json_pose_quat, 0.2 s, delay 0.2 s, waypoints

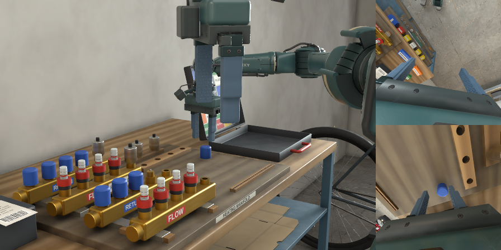R 317 -608 92, 0 0 -100, 60 -80 0, 50. L 504 230 362, 0 0 -100, 0 100 0, 110. Base. Camera 660 817 480, -20 -95 -24, -98 20 0
{"right": {"position": [0.317, -0.608, 0.092], "rotation": [0.001, -0.948, -0.319, 0.000], "gripper": 0.050}, "left": {"position": [0.504, 0.230, 0.362], "rotation": [0.000, -0.001, 1.000, 0.000], "gripper": 0.110}, "base": [0.000, 0.000, 0.000]}

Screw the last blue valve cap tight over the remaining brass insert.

{"right": {"position": [0.306, -0.626, 0.083], "rotation": [0.001, -0.926, -0.377, 0.000]}}
